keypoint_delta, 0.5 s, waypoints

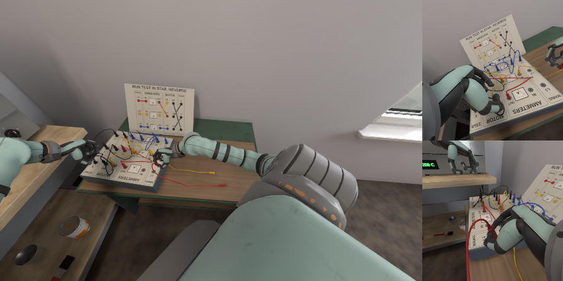R -202 536 312, -46 73 -51, -74 0 67, 1, tips 15 30 90, 15 49 91, 5 38 53. L -403 459 299, 38 93 1, 4 0 -100, 11, tips 14 -22 90, 14 -57 92, 6 -36 62. Base. Head -46 46. Camera 698, 4 75 66, 100 -5 0

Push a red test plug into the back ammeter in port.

R461550474409447542428447545t501509495i501491494m500499501 L499500499501500496500500505t500500500i500500500m500500500 B500500500 E500500
